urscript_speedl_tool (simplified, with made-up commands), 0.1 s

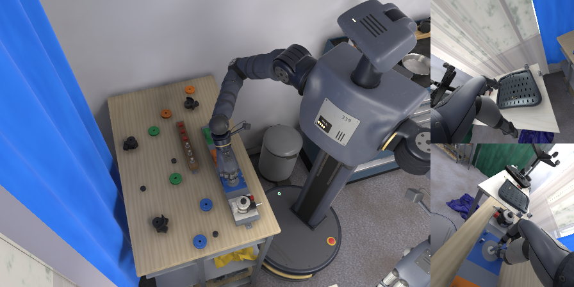R 64 1133 642, 3 100 -2, 30 -3 -95, 0, tips 15 36 125, 16 55 126, 6 45 65, -10 41 58, -22 41 53. L 405 799 189, 0 100 0, 75 0 66, 96, tips 15 12 123, 21 -106 124, 4 -106 125, -13 -107 122, -28 -104 102. Base. Camera 1199, 0 82 57, 100 0 0

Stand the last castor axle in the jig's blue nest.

right: speedl(in_tool([0.000, 0.000, 0.000, 0.00, 0.00, 0.00]), a=5)
right: rq_move(246)
right: set_thumb([-0.001, -0.017, 0.001])
right: set_index([-0.005, 0.014, 0.000])
right: set_middle([0.000, 0.000, 0.000])
right: set_ring([0.000, 0.000, 0.000])
right: set_little([0.000, 0.000, 0.000])
left: speedl(in_tool([0.000, 0.000, 0.000, 0.00, 0.00, 0.00]), a=5)
left: rq_move(0)
left: set_thumb([0.000, 0.000, 0.000])
left: set_index([0.000, 0.000, 0.000])
left: set_middle([0.000, 0.000, 0.000])
left: set_ring([0.000, 0.000, 0.000])
left: set_little([0.000, 0.000, 0.000])
set_base([0.000, 0.000, 0.00])
